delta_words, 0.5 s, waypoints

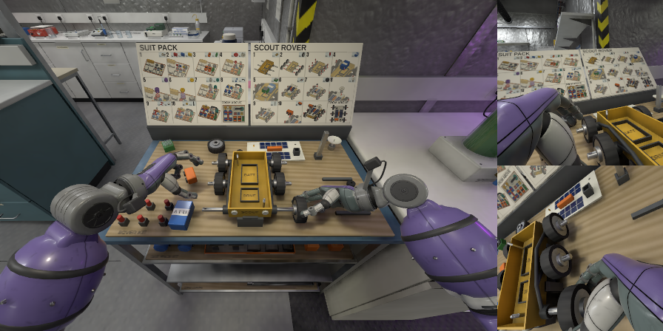R 141 420 263, -90 35 -26, 2 63 78, 64, tips 14 7 124, 24 85 125, 6 86 125, -10 43 56. L -142 358 314, 57 76 31, 0 38 -92, 76, tips 15 -1 124, 23 -92 126, 6 -92 125, -10 -41 66. Base. Head 0 45. Camera 1322, 0 70 71, 100 0 0

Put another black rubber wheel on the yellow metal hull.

R left 12 tipnear 1 close 15t502515499i499495500m500491499r500500500 L right 0 open 1t500500500i500500500m500500500r500499499 B500500500
